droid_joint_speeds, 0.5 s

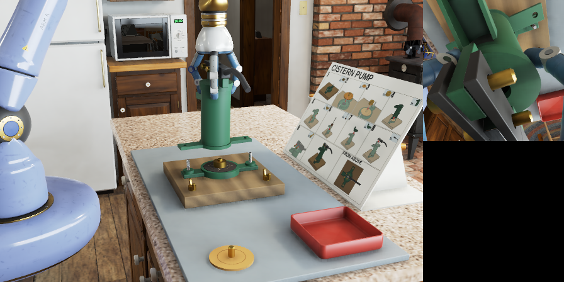R joints -28 23 -18 82 7 76 60, 528 129 1153, 0 0 -100, 65 -76 1, 64, tips 0 -39 146, 35 21 146, -35 20 146. Torso joints 588. Base. Camera 193 -940 1377, 28 91 -30, 96 -29 -2

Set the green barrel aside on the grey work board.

[-0.24, 0.14, 0.19, -0.19, -0.09, 0.03, -0.10, 0.65, 0.000, 0.000, 0.000, 0.000, 0.000, 0.000, 0.000, 0.000, 0.000, 0.000, 0.000, 0.000, 0.000]
